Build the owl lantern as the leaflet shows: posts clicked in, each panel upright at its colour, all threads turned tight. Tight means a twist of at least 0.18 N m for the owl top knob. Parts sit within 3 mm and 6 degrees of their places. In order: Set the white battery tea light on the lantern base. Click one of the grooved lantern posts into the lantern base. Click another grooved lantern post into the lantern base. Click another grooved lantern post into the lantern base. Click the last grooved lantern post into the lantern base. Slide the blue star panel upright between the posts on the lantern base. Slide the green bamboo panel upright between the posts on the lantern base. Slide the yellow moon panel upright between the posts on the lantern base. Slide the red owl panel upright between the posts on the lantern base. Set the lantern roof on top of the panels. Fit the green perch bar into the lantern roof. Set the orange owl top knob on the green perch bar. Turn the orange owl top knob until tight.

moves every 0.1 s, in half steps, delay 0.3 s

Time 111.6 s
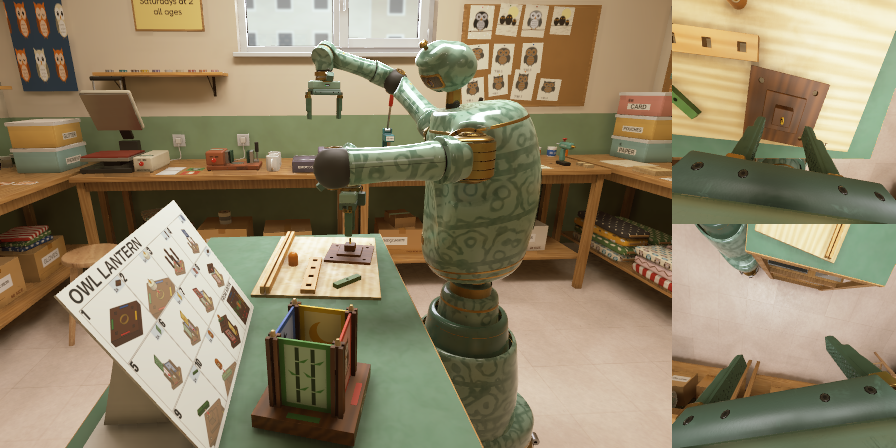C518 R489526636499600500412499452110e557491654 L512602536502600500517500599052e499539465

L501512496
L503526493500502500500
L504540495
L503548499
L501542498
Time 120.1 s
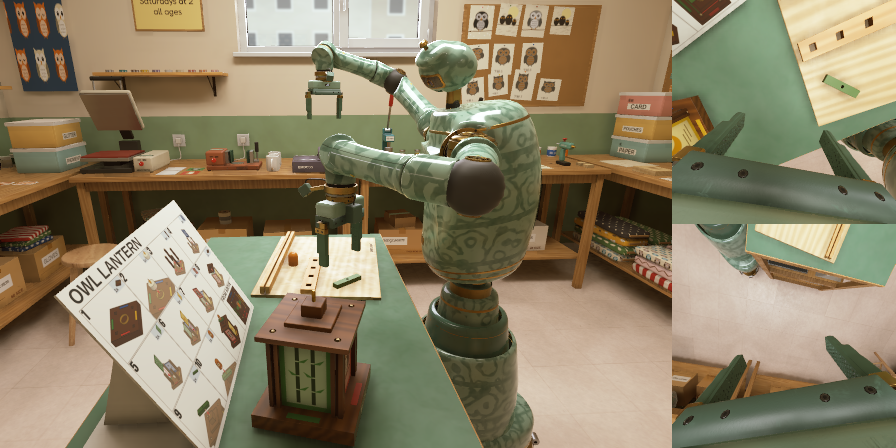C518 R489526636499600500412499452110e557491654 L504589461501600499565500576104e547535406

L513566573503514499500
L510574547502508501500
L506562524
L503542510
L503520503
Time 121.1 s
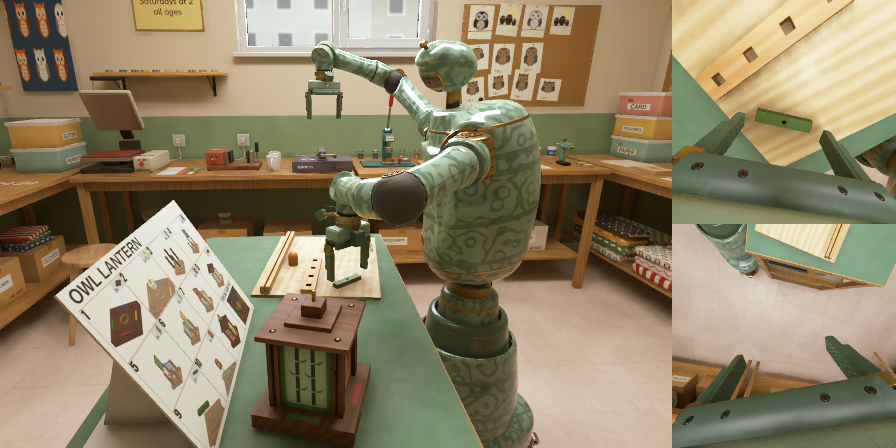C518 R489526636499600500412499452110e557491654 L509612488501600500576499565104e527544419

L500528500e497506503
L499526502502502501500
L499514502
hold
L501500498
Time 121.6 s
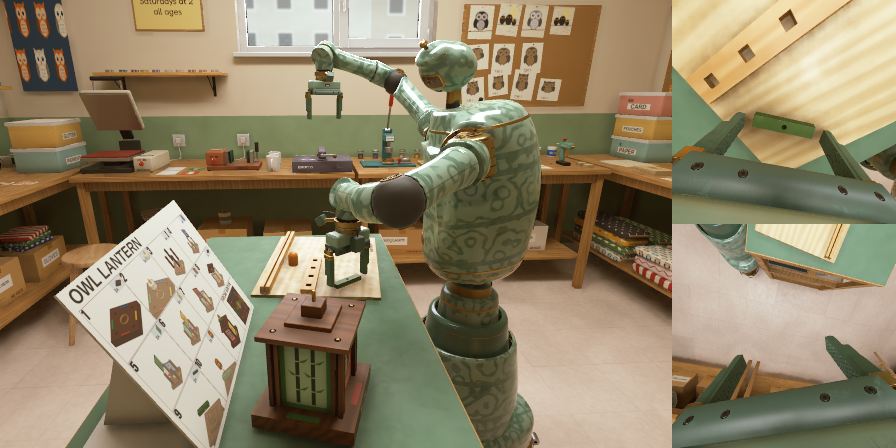C518 R489526636499600500412499452110e557491654 L508617488501600500576499565104e527545419

L501500498500500500460
hold
hold
hold
hold
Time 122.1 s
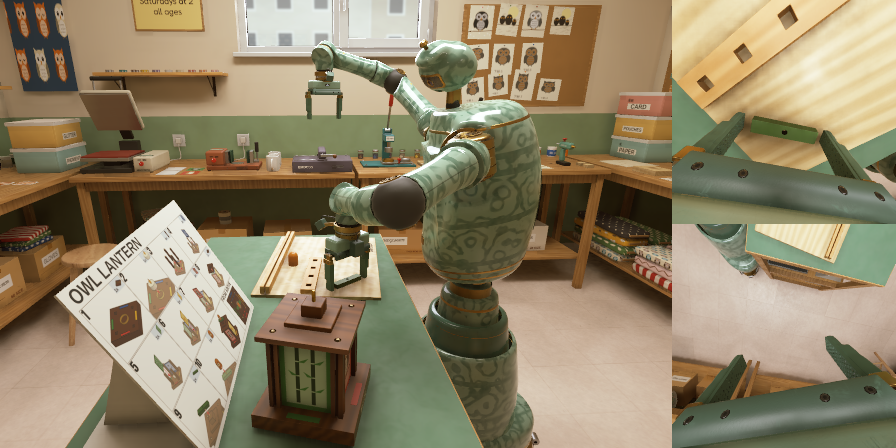C518 R489526636499600500412499452110e557491654 L508618488501600501576498565083e527546419

hold
L500482500
L500460496500498500500
L498436476500494500500
L494420453500492500500
L490426424498486499500
L485440398498482499500
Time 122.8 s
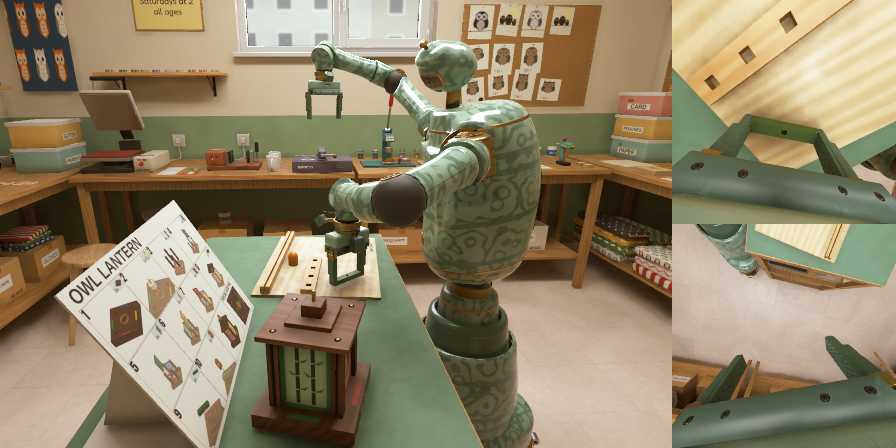C518 R489526637499600500412499452110e557491654 L508612486501600501575499566083e529542417

L483446387500480500500
L483448385500480500500
L483450385498480499500
L483450385498480499500
L483450385498480499500
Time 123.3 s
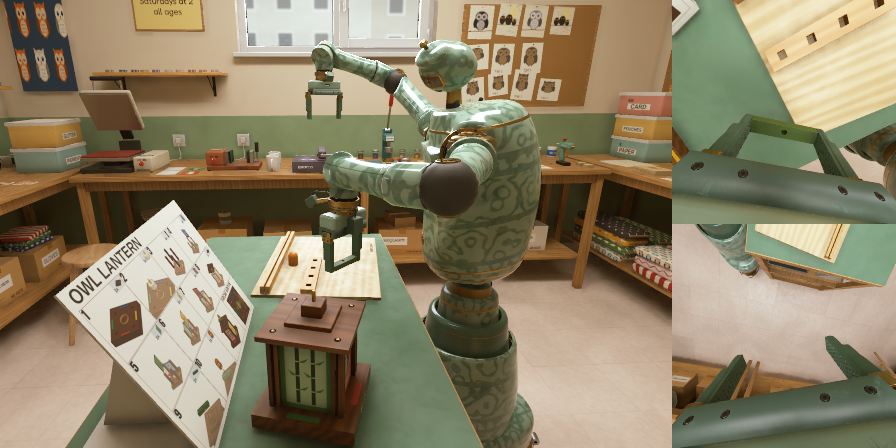C518 R489526636499600500412499452110e557491654 L504594462501600502565498576083e552536404

L484450383498480499500
L482448382498478499500
L482448384497478501500
L482450384497480501500
L483450385498480499500
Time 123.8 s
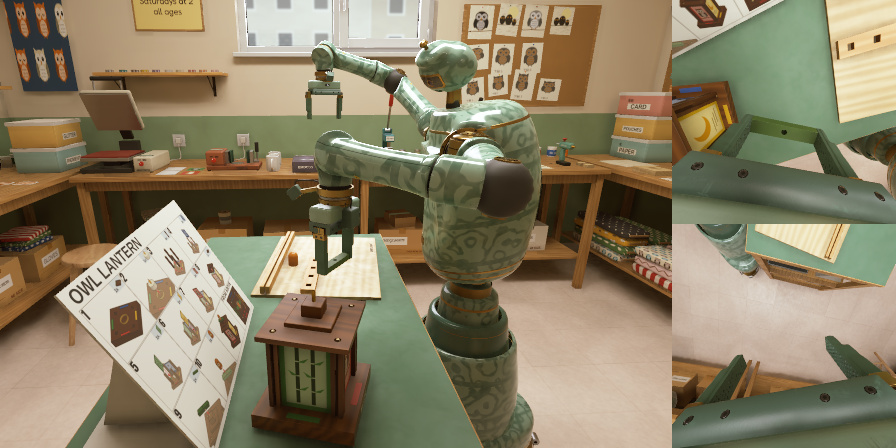C518 R489526636499600500412499452110e557491654 L499580431500600502550498587083e565535401

L483450387498480499500
L483454391498480499500
L486474405498484499500
L490496424497488501500
L494518453497492501500
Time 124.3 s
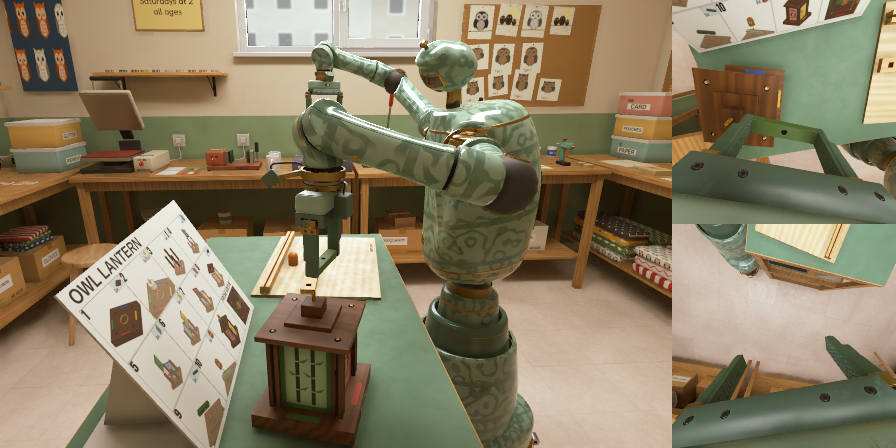C518 R489526636499600500412499452110e557491654 L493566400500600502532498595083e562534402

L497530480
L498522493
L501508498
hold
hold
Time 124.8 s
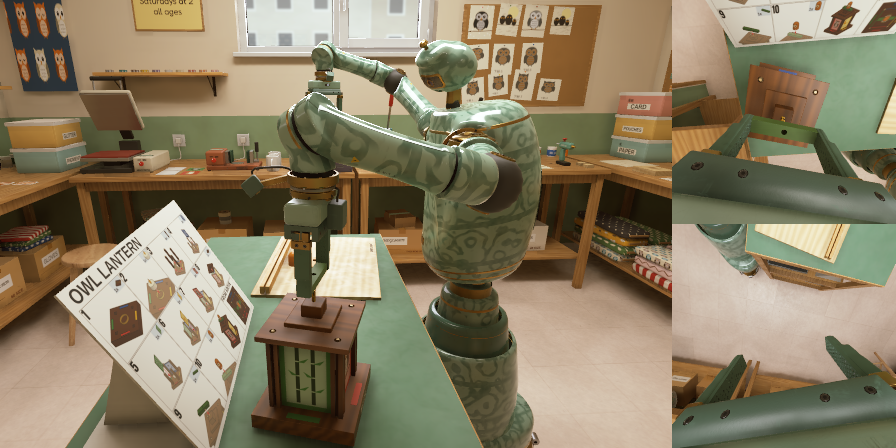C518 R489526636499600500412499452110e557491654 L491569387499600502525499597083e559534403

L502506501
L503512499
L501512498
L500510500
L502506501
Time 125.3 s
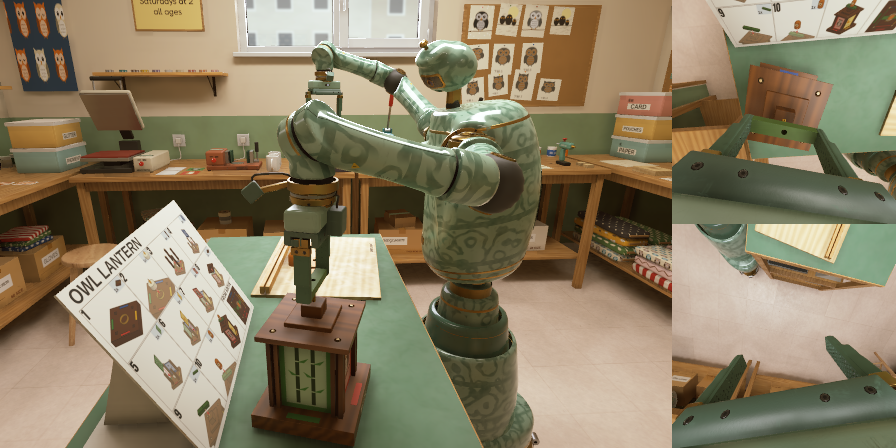C518 R489526636499600500412499452110e557491654 L491570386499600501525499597083e560534402

hold
hold
L500506500
L500512500
L500514500
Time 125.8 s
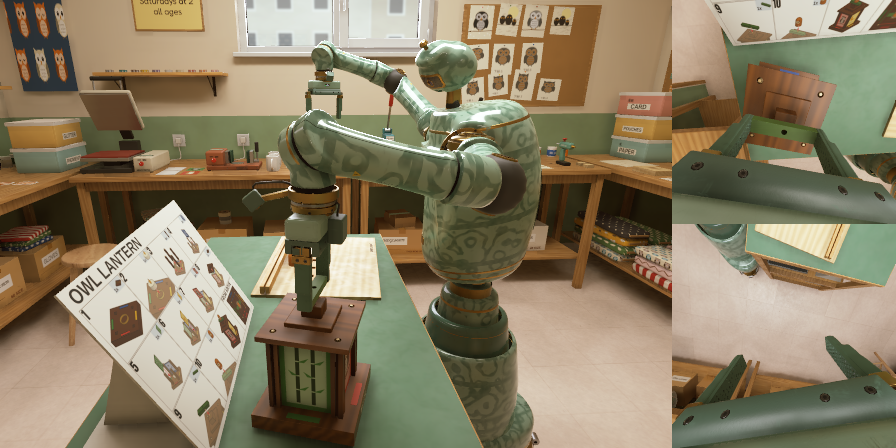C518 R489526636499600500412499452110e557491654 L491572386499600501524499597083e561534402

L500514500
L502508501
hold
hold
hold
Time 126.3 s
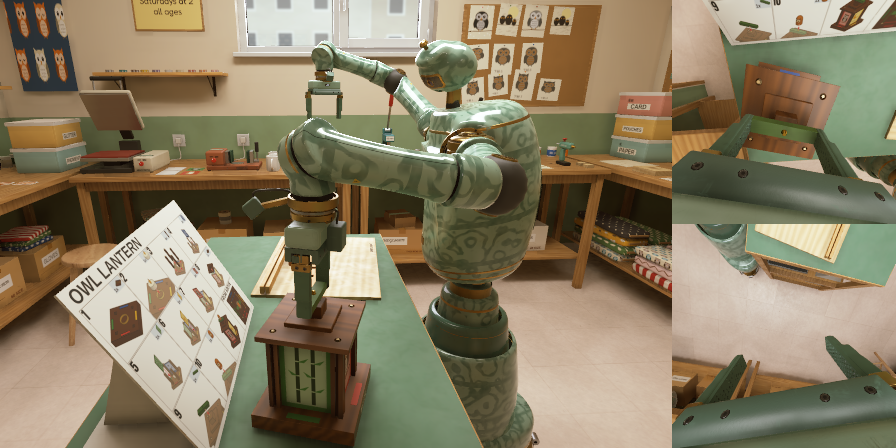C518 R490526637499600500412499452110e557491654 L491575386499600501525499597083e561534402

L503500499500500500521
hold
L500500500
hold
L502496501
L502482501
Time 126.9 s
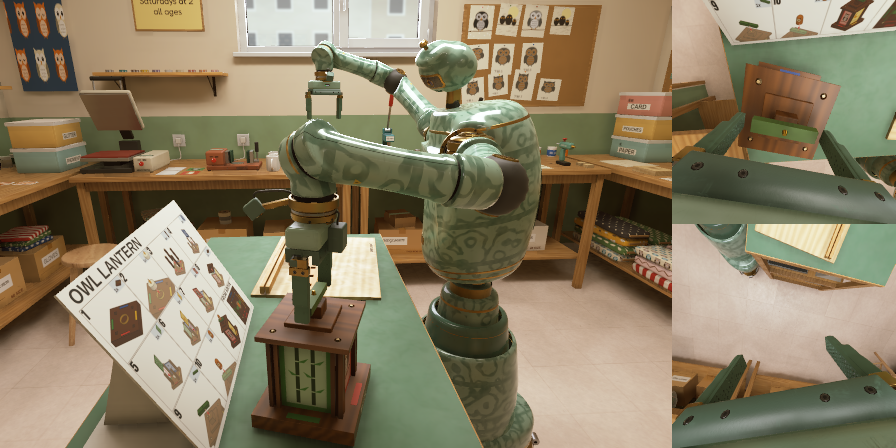C518 R489526636499600500412499452110e557491654 L491575386499600501525499597104e561534402

L500464506500502500500
L495452530500518500500
L492452557500534500500
L486482582500550500500
L483516603498562499500
L481532613498566499500
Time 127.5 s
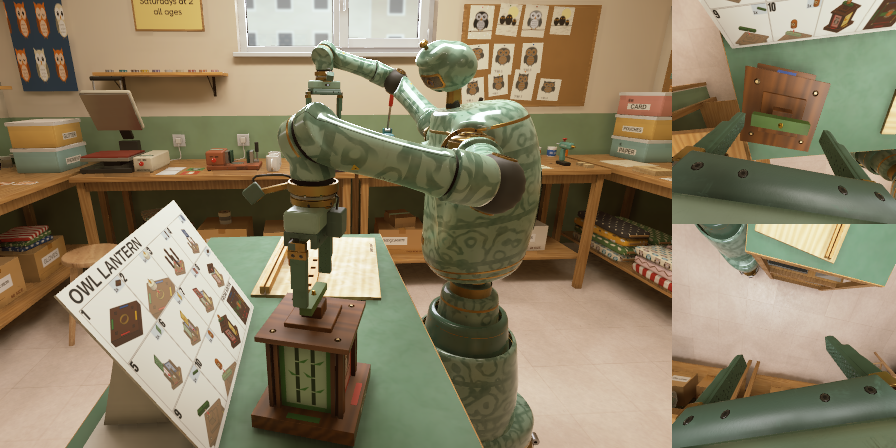C518 R489526636499600500412499452110e557491654 L490567391499600501534499594104e559533403

L480534614500568500460
L480534616503570499460
L480532616501570498460
L480532616500568500475
L482534617502568501500
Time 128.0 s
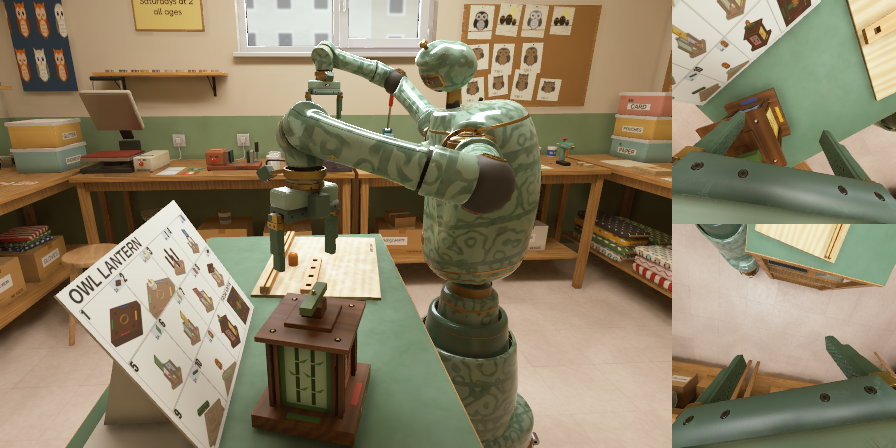C518 R489526636499600500412499452110e557491654 L486572419500600500581500559086e554535404

L482534615502570501500e441506527
L480534614500570500500e431504536
L480532616500568500500
L480534616501568498500
L480534614503568499500
